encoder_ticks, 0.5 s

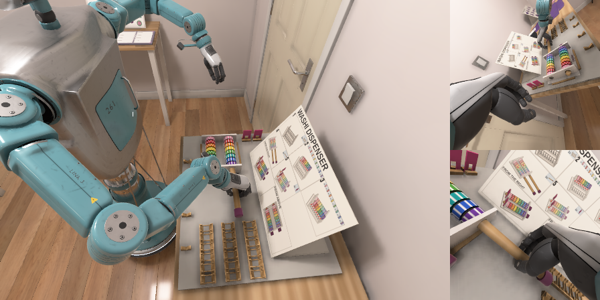R joints 69 39 -94 97 30 -55 73, 526 -161 44, 0 1 -100, 99 12 0, 16, tips 15 30 124, 24 62 125, 7 62 125. L joints 67 84 -70 125 81 -42 -9, 430 293 215, 17 2 -99, -66 75 -9, 16, tips 16 -31 124, 23 -62 125, 6 -62 125. Torso joints 347. Base. Camera 470 -543 760, 1 63 -78, 100 2 4
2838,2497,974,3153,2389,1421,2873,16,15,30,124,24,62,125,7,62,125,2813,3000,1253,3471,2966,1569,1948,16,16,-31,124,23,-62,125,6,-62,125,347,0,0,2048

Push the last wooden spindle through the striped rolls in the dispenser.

2835,2401,972,3138,2366,1353,2924,2,16,45,119,23,54,122,6,54,122,2814,3001,1253,3472,2966,1568,1949,16,15,-31,124,24,-63,125,6,-62,126,346,0,0,2048
